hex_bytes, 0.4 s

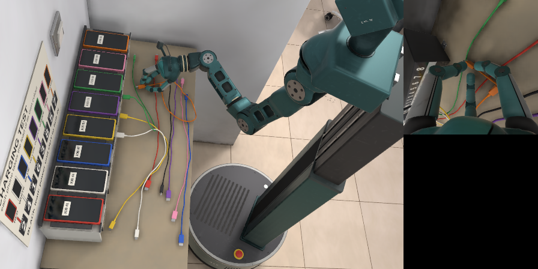R -6 1197 855, -67 73 -11, 72 68 11, 17, tips 0 -17 152, 15 8 153, -15 8 152. Base. Camera 1228, 15 87 47, 99 -17 0

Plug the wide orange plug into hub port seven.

80381B81B7148AE8B9E20800800800800800800800800800800800800
